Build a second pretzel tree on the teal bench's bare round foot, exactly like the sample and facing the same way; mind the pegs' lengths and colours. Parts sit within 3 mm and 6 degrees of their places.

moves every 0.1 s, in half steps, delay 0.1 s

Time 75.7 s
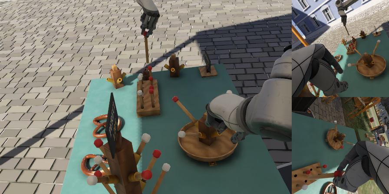C533 R486612545464592486556509417007t516534634i517564635m507549568r489547560e567565595 L532611379500596530550525417012t515469634i516429636m507453580r489456571e623562311

R590480425512484507500t501514496
R592488424512484507500t501514496
R591490422512484507500t501514496
R590494420512484507500t501514496
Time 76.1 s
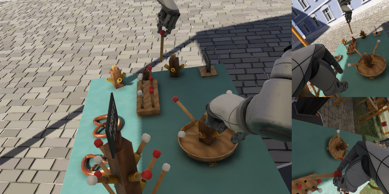C533 R506607528458590492564523426007t516534634i517564635m507549568r489547560e574557599 L532611379500596529550525417012t515469634i516429636m507453580r489456571e623562311

R587496419512486507500t501514496
R586500416512486507500t501514496
R582502413514484506500t501515496
R578508409514484506500t501515496
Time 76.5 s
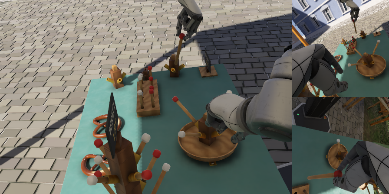C533 R523607511453588497569534436007t516534634i517564635m507549568r489547560e573555598 L532611379500596529550525417012t515469634i516429636m507453580r489456571e623562311

R574510406514484506500t501515496
R571516405516484505500t501514496
R567518405516486505500t501514496
R564522404516486505500t501514496
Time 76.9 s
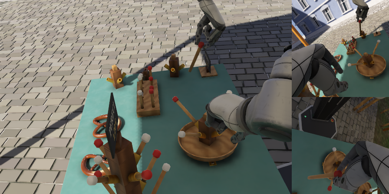C533 R537609492449586502573545449007t516534634i517564635m507549568r489547560e556560586 L532611379500596529550525417012t515469634i516429636m507453580r489456571e623562311

R561524401516486505500t501514496
R555528399516486505500t501514496i502487496
R553530398513486505500t501515496
R549534400513488505500t501514496e445516338
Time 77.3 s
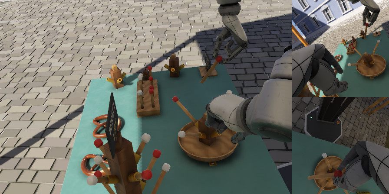C533 R548615471444583507575554462007t516534634i517564635m507549568r489547560e535566558 L532611378500596529550525417012t515469634i516429636m507453580r489456571e623562311

R546536402515488504500t501514495
R543538401515488504500t501514495
R542540399513488505500t501514496i502486495
R539540403513488505500t501513496
